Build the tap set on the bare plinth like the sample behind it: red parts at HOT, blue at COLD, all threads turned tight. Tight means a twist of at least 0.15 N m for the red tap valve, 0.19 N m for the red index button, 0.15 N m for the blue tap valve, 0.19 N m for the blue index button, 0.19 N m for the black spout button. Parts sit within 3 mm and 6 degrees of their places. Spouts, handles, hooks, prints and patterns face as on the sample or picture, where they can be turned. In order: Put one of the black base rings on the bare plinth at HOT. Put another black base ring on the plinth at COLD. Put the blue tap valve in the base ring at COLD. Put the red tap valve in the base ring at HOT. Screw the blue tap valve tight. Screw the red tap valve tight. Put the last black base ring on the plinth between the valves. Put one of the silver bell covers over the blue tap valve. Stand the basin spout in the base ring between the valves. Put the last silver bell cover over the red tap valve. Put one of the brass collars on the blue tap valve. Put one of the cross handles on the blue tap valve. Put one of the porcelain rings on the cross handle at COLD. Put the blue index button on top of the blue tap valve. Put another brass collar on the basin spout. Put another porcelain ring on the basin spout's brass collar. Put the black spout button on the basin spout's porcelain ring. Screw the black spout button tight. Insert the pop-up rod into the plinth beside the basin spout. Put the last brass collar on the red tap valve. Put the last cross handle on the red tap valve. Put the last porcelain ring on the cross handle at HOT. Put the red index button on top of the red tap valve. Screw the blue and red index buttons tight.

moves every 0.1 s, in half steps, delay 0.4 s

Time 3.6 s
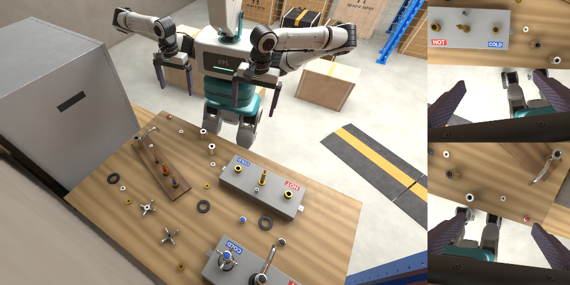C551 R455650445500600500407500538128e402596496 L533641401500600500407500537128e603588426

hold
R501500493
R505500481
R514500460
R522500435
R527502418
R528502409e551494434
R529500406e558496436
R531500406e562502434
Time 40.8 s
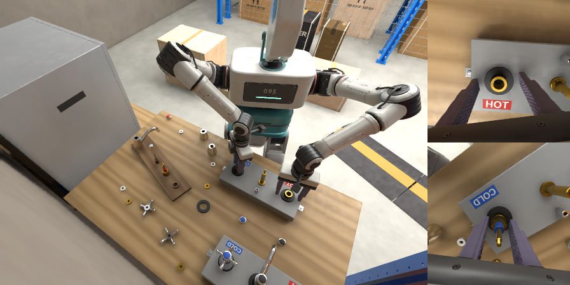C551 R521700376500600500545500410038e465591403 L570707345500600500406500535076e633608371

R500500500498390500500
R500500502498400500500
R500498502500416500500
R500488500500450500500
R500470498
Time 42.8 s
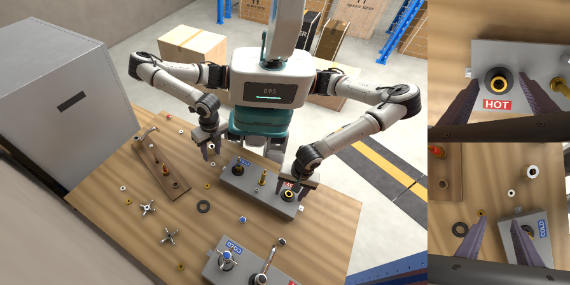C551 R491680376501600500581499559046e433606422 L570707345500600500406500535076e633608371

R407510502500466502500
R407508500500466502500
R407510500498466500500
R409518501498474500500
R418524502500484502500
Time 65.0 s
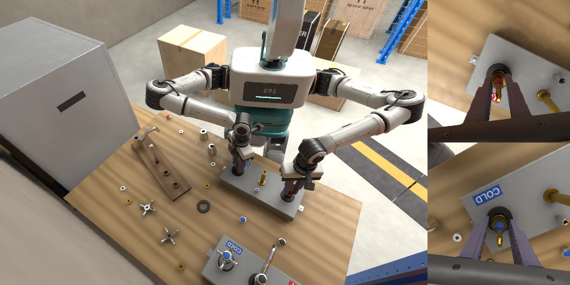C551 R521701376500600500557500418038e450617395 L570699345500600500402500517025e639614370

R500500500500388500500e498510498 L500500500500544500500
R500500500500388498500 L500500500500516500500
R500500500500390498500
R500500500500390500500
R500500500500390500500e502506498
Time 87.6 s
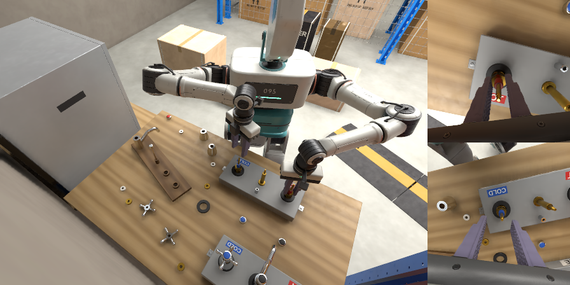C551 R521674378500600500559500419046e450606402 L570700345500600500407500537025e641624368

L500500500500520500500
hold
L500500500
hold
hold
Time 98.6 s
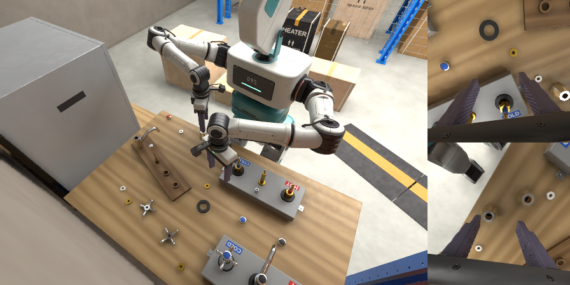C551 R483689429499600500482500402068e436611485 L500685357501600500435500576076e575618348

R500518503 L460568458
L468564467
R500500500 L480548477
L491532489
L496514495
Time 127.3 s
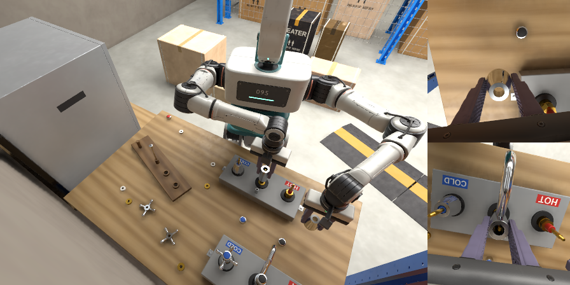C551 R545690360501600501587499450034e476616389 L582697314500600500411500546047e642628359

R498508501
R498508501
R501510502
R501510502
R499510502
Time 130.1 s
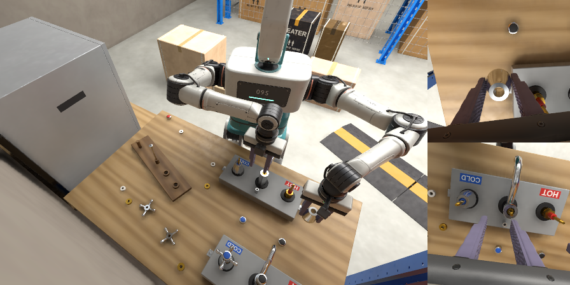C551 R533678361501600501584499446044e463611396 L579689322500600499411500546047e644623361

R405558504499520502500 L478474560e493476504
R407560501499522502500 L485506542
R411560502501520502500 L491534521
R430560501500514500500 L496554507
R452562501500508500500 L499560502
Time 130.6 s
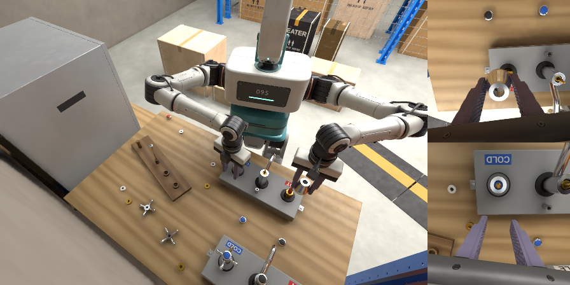C551 R507692362500600501572500431044e443618405 L571674340500600499411500546047e643616362

R475554501501504502500 L502560499
R490542501 L502560499
R498524501 L500550500
R500510500498500501500 L498536501e499508498
Re502494499 L500520500
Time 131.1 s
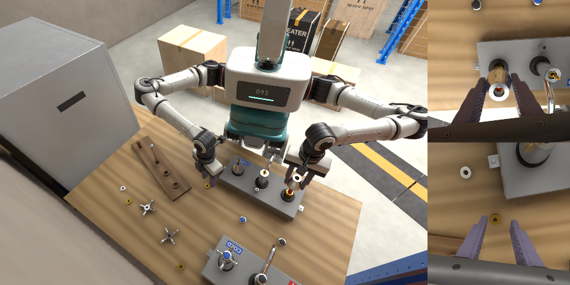C551 R488709362500600501562500421044e434627412 L570685345500600500411500546047e643621361

L500506500
hold
hold
hold
R498502501 L500500500
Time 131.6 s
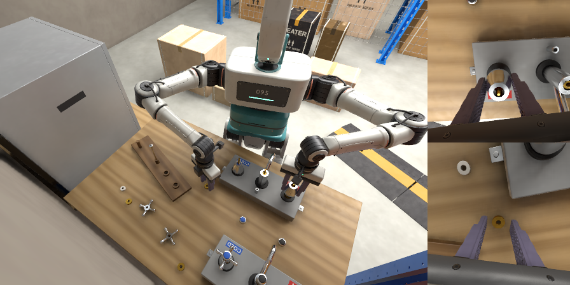C551 R487714362500600500562500421044e434628412 L570695345500600500411500546047e643624360

R498506499 L502502501
R498510499 L502504501
R498512501 L502504501
R498512501 L500506500
R500510500500500500472 L500508500
R500506500 L500510500
L500510500
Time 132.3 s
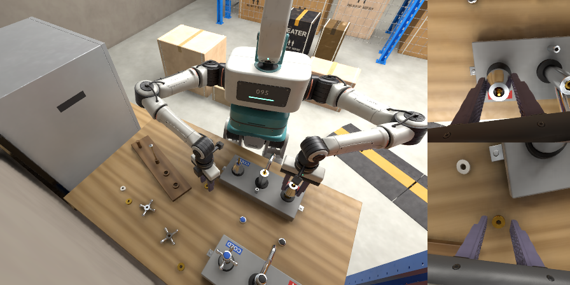C551 R487715362500600500562500421044e434629412 L570696345500600500411500546047e644625360

L500510500
L500510500
L500510500
L500510500
L501512502
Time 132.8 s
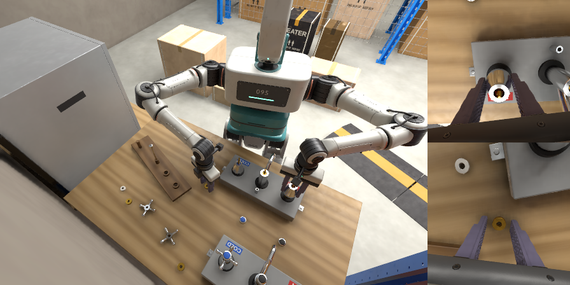C551 R487717362499600500562500421044e434629412 L570699345500600500411500546047e644626360

L500500500
hold
hold
hold
hold
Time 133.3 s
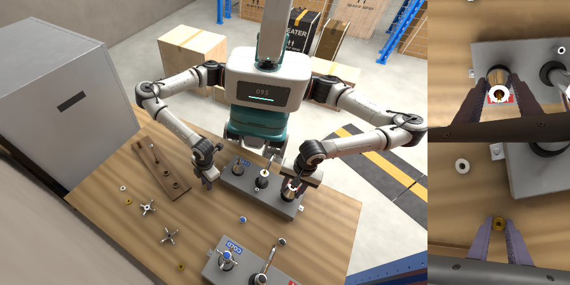C551 R487717362500600500562500421025e434629412 L570700345499600499411500546047e644627360

hold
R500486500 L501496502
R505468503 L501492502
R519444509500502500500 L500490500
R535424515500506500500 L500490500
R551416519500510500500
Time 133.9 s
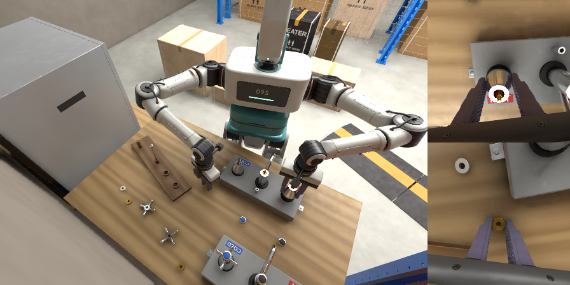C551 R487716362500600500562500421025e434629412 L570700345500600500411500546047e644627360

R559416525502512499500
R563418526502514499500
R565418525502514499500e535448486
R568422529502514499500e540446487
R571430530500514500500
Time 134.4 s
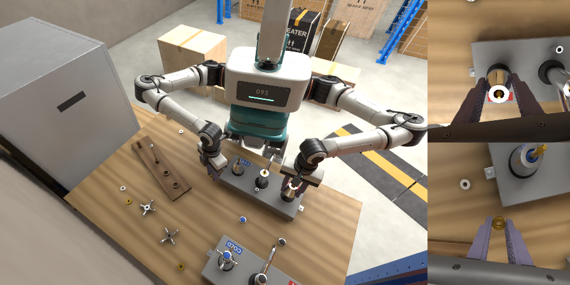C551 R497696366500600499556500417025e437619411 L570698345500600500411500546047e644626360

R568456527500510500500
R560482522
R540506516501502498500
R519520509
R507516502
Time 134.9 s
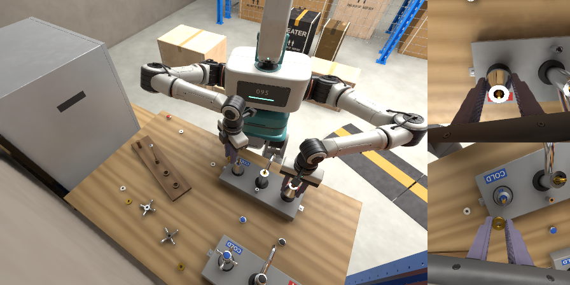C551 R514678373499600499546500411025e446608408 L570698345500600500411500546047e644626360

R502506499
hold
hold
L500498500503500497500
L500498500507500494500
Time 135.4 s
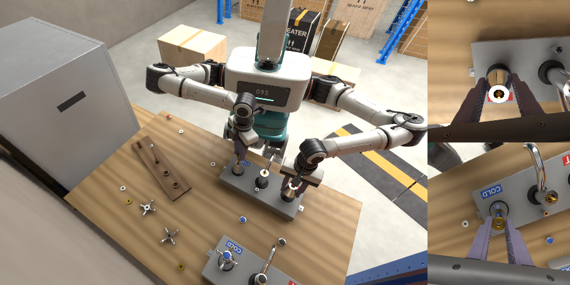C551 R521680376500600500545500411025e452606404 L570698345500600500411500546047e644626360

L500500500509500493500
L501500502507500494500
L501498502505500496500
hold
hold
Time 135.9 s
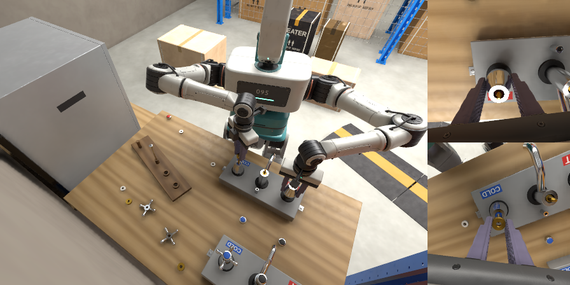C551 R521680376500600500545500411025e452607404 L570698345503600504411501546047e641626359

hold
R500502500 L500502500
R500504500 L500504500
R501508502 L499506498
R501510502 L499508498
R500510500 L500508500
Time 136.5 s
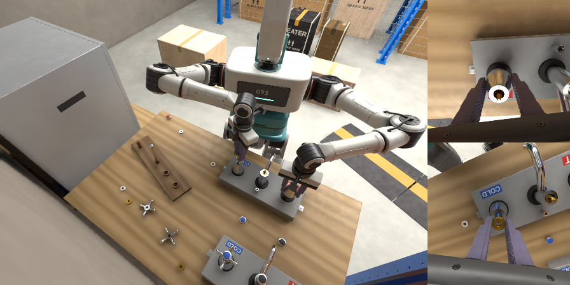C551 R521680376500600500545500411025e452607404 L570698345505600506411501546047e640626358

R500510500 L500508500
R500512500 L500508500
R500512500 L500510500
R500512500 L500510500
R500510500 L500508500
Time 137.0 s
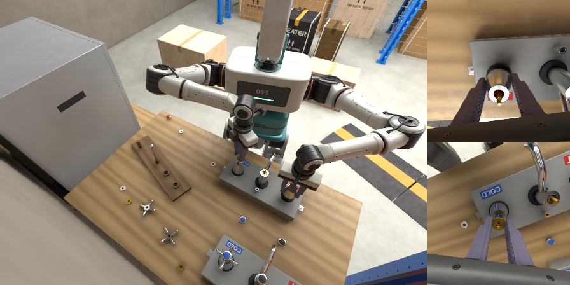C551 R521682376500600500545500411025e452607404 L570700345505600506411501546047e640627358

R500510500 L500506500
R500512500 L500508500
R500512500 L500508500500500500521
R500512500
R501512502
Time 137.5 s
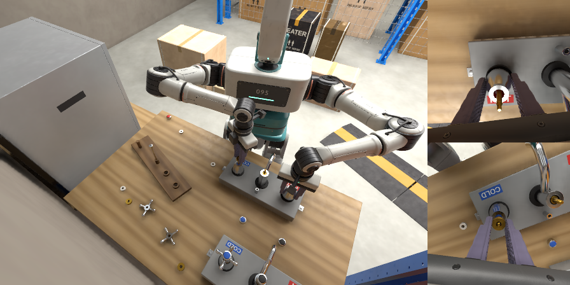C551 R521685376500600500545500411025e452609403 L570703345505600506411501546047e640628358

R500510500
R500510500
R500512500
R501512502
R500510500
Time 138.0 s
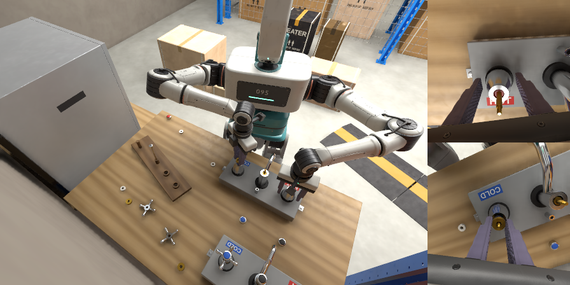C551 R521689376500600500545500411025e452610402 L570704345505600506411501546068e640629358

R500510500
R500512500
R500508500500500500519
R500500500
hold
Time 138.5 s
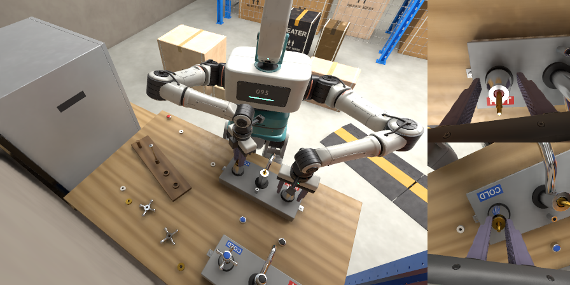C551 R521692376500600500545500411025e452612401 L570704345505600506411501546068e640628358

hold
hold
hold
hold
R500498500
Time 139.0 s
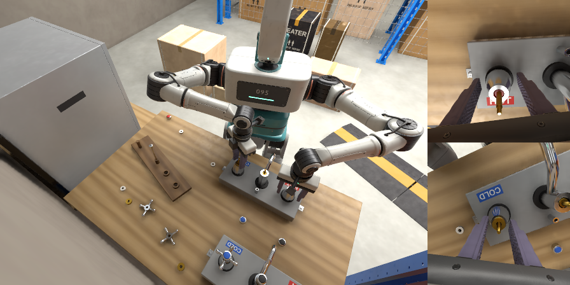C551 R521693376500600500545500411044e452612401 L570704345505600506411501546068e640629358

R500486500
R500470500
R500446500
R498432499500498500512
R481442493
R463462486500500500500
R437490474
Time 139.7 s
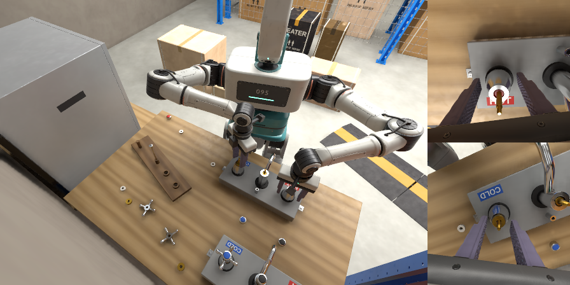C551 R521686376500600500545500411044e452609403 L570704345505600506411501546068e640629358

R416512466
R406524462
R406528462501502502500
R406530462
R406532462
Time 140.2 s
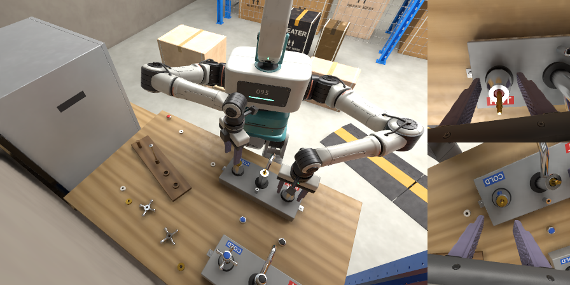C551 R511678372500600500545500411056e447608408 L570704345504600506411501546068e640629358

R406532462
R406532462498502501500
R408532461e481516520
R408532461e487516512
R408530461
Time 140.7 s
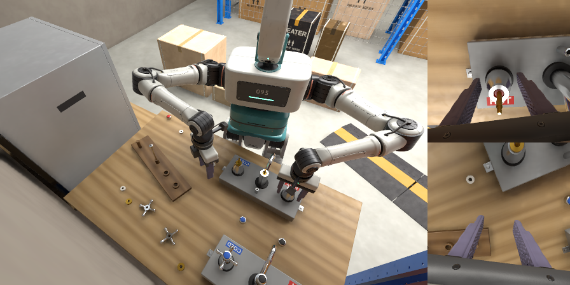C551 R485686361500600501545500411056e435617415 L570704345504600506411501546068e640629358

R406532462
R406532462499502502500
R408532461
R408532461
R408532461
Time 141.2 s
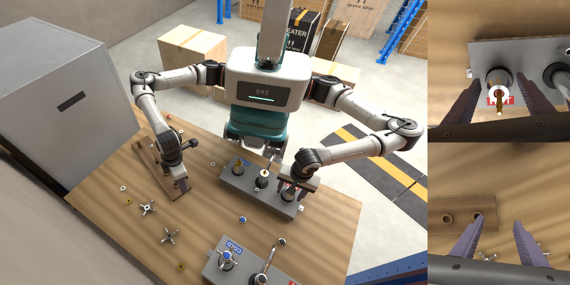C551 R457695350501600500544500410056e429624420 L570704345504600506411501546068e640628358

R415538464
R429542468498502501500
R455538479
R478528489
R494514493
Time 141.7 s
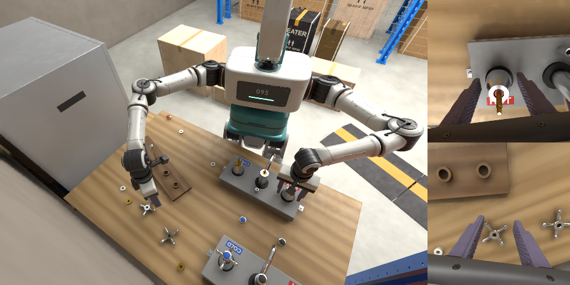C551 R432705340500600500543500410056e431631415 L570704345505600506411501546068e640628358

hold
hold
R500500500
R500502500
R500512500
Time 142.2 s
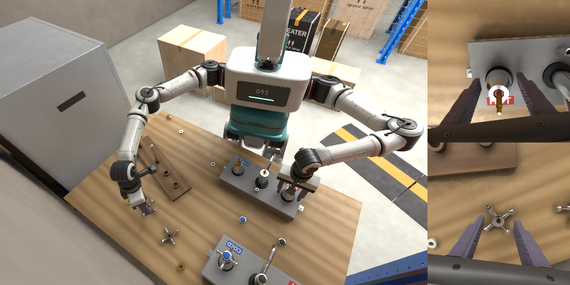C551 R425711337500600500542500409056e433635412 L570704345505600506411501546068e640628358

R498524501
R498526501
R500522500502498499469
R500512500
R500504500500500500500
hold
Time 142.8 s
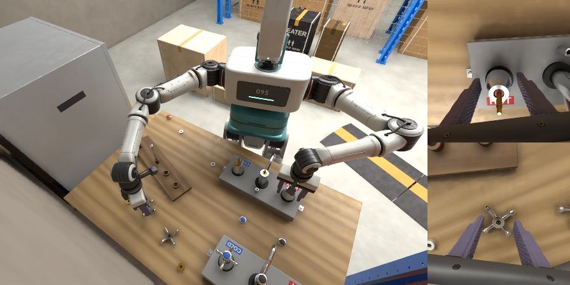C551 R425714337500600500542500409056e433637412 L570704345505600506411501546068e640628358

R500500500
hold
hold
hold
hold
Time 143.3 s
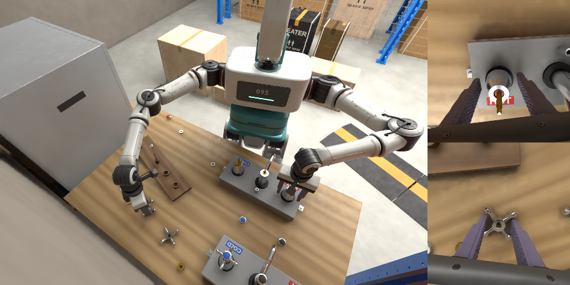C551 R425717337500600500543500410036e434638411 L570704345505600506411501546068e640628358

R502486501
R507470502
R528454511500502500500
R554448522
R573450531500502500500e481462530
R587458536500504500500
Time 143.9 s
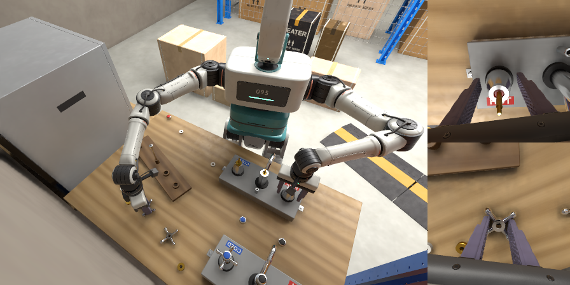C551 R426715337500600500543500410035e434637411 L570704345505600506411501546068e640628358

R592462539502506499500
R594464538501508498500
R593464536501508498500
R592464539501506498500
R594464538501506498500
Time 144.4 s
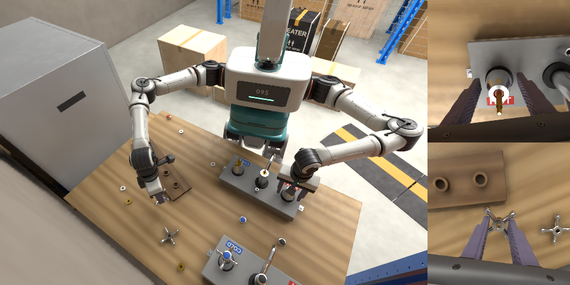C551 R443703345499600499540500408035e430629418 L570704345505600506411501546068e640629358

R593464536502508499500
R593464536502508499500e520468484
R594464538502506499500
R592464539501506498500
R591464537499506498500
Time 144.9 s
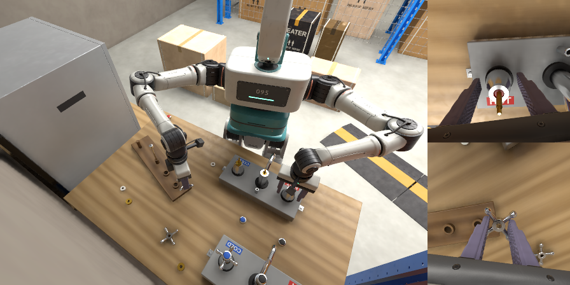C551 R468693355500600499534499406035e429623420 L570704345505600506411501546068e640629358

R593464536500506500500
R593464536502506499500
R594468538502506499500
R591472537499506498500
R582488533
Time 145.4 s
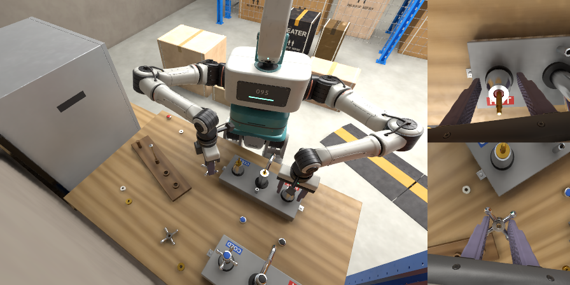C551 R494683365500600499528500404035e436615415 L570704345505600506411501546068e640628358

R568502529e543480477
R542516517
R519522507
R504516501
hold
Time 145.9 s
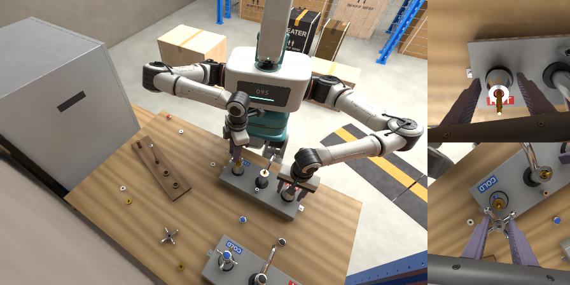C551 R518677375500600499524500403035e448607407 L570704345505600506411501546068e640628358

R500500500
hold
hold
R499500498500502500500
R499500498500504500500
R500504500
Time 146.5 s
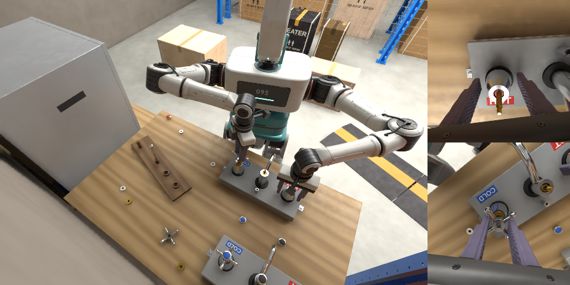C551 R522681376500600500524500403035e452606404 L570704345505600506411501546068e640629358

R500508500
R500510500
R500508500
R500508500
R500510500
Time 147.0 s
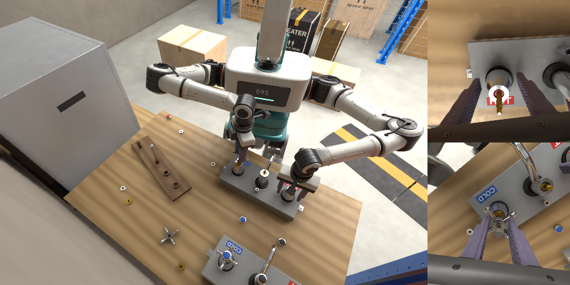C551 R522682376500600500522500402035e452607404 L570704345505600506411501546068e640629358

R500510500
R500510500
R500510500
R501512502
R500510500
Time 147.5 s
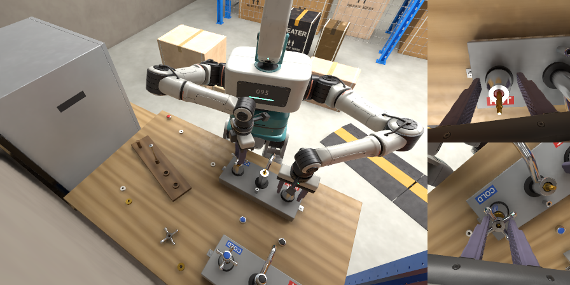C551 R522685376500600500522500402035e452608403 L570704345505600506411501546068e640629358

R500508500
R500508500
R500510500
R502510499
R500508500
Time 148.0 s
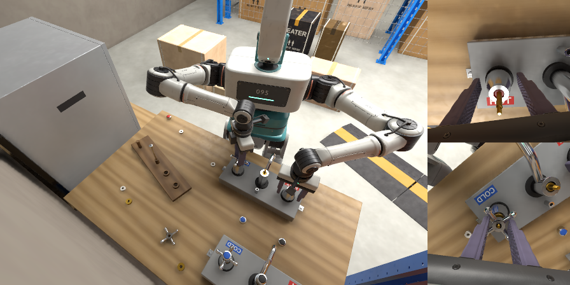C551 R521687376500600500522500402035e452609403 L570704345505600506411501546068e640629358

R500508500
R500510500500500500521
hold
R500504500
hold
